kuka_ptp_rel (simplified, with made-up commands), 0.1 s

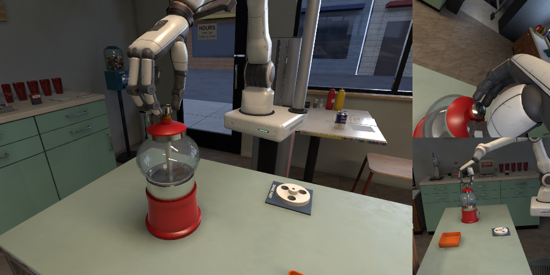R joints -9 12 96 -21 42 7, 699 104 327, -1 1 -100, 100 -3 -1, 38, tips 21 37 177, 33 96 178, 9 96 178, -14 57 94, -31 55 85. Torso joints 589. Base. Camera 1019 505 450, -70 -61 -38, -65 76 -1

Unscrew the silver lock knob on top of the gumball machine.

PTP_REL {A1 -1.59, A2 0.71, A3 -0.94, A4 -6.66, A5 3.74, A6 9.55}
GRIP(37.8)
